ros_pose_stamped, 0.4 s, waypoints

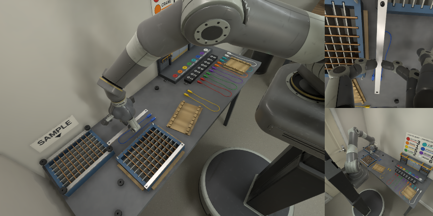R 608 333 890, 4 0 -100, 100 -6 3, 8, tips 0 -16 159, 30 101 173, 0 16 159, -30 101 173. Base. Camera 165 565 1556, 43 -47 -77, -79 -61 -7
pose: {position: {x: 0.6084, y: 0.3328, z: 0.8904}, orientation: {x: 0.728, y: 0.685, z: 0.014, w: 0.011}}
gripper: {position: 0.0082}
thumb: {thumb_x: 0.0000, thumb_y: -0.0160, thumb_z: 0.1586}
index: {index_x: 0.0303, index_y: 0.1007, index_z: 0.1732}
middle: {middle_x: 0.0000, middle_y: 0.0155, middle_z: 0.1594}
ring: {ring_x: -0.0303, ring_y: 0.1007, ring_z: 0.1734}
base: {forward: 0.0000, left: 0.0000, turn_left: 0.000}

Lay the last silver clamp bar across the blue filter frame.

pose: {position: {x: 0.5549, y: 0.3526, z: 0.8762}, orientation: {x: 0.725, y: 0.688, z: 0.008, w: 0.009}}
gripper: {position: 0.0000}
thumb: {thumb_x: 0.0000, thumb_y: -0.0015, thumb_z: 0.1491}
index: {index_x: 0.0303, index_y: 0.0966, index_z: 0.1756}
middle: {middle_x: 0.0000, middle_y: -0.0060, middle_z: 0.1459}
ring: {ring_x: -0.0303, ring_y: 0.0965, ring_z: 0.1751}
base: {forward: -0.0003, left: 0.0000, turn_left: 0.001}
